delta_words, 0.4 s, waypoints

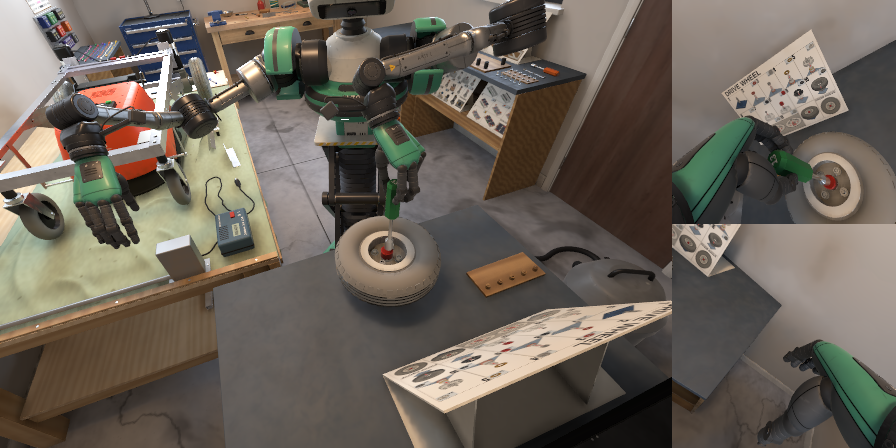R -448 409 471, 0 100 0, 39 0 -92, 95, tips 15 -8 124, 21 102 126, 4 102 125, -12 103 122, -27 100 104. L 88 401 508, -1 100 0, -56 0 83, 23, tips 15 -28 124, 24 -66 125, 6 -67 125, -10 -43 56, -22 -42 51. Base. Camera 690, -5 69 73, 100 7 0

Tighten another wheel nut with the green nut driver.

R right 0 open 1t500499500i500501499m500500500l500501499 L right 36 up 1 near 16 cw 6 close 14t500485496i499506498m500509497r500500500l500500500 B500500500
